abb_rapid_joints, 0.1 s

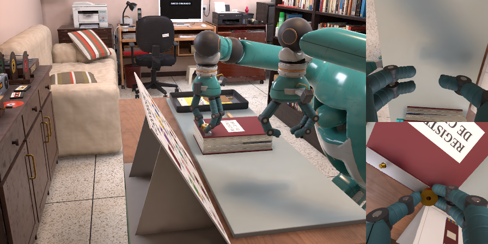R joints 126 33 -68 65 96 -103 -60, 576 2 94, 0 -1 -100, -52 86 -1, 16, tips 0 -16 145, 12 15 146, -12 18 147. L joints 133 86 -79 107 -67 101 47, 469 268 146, -1 1 -100, 100 -10 -1, 30, tips 0 24 129, 12 -23 131, -12 -23 131. Torso joints 358. Base. Camera 932 1011 488, -26 -90 -34, -96 27 0
T_ROB_R: MoveAbsJ [126.4,33.3,-68.4,65.2,95.5,-102.7,-60.1], vmax, fine, tool0;
T_ROB_R: g_MoveTo 15.7;
T_ROB_R: Set_thumb [0.0,-16.1,144.8];
T_ROB_R: Set_index [11.5,15.4,145.5];
T_ROB_R: Set_middle [-11.5,18.0,146.7];
T_ROB_L: MoveAbsJ [133.0,85.7,-79.3,106.5,-66.8,100.9,46.6], vmax, fine, tool0;
T_ROB_L: g_MoveTo 30.0;
T_ROB_L: Set_thumb [0.0,24.4,129.2];
T_ROB_L: Set_index [11.5,-22.5,130.8];
T_ROB_L: Set_middle [-11.5,-22.8,130.5];
Set_torso [358.0];
Set_base [0.0,0.0,0.0];

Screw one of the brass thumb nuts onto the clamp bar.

T_ROB_R: MoveAbsJ [127.2,33.7,-69.7,65.3,96.6,-101.9,-32.4], vmax, fine, tool0;
T_ROB_R: g_MoveTo 1.2;
T_ROB_R: Set_thumb [0.0,3.8,135.8];
T_ROB_R: Set_index [11.5,1.5,140.5];
T_ROB_R: Set_middle [-11.5,-2.1,138.7];
T_ROB_L: MoveAbsJ [133.2,85.6,-79.3,106.3,-66.8,101.1,46.6], vmax, fine, tool0;
T_ROB_L: Set_index [11.5,-23.2,130.8];
T_ROB_L: Set_middle [-11.5,-22.2,130.5];
Set_torso [357.0];
Set_base [0.1,0.0,0.0];
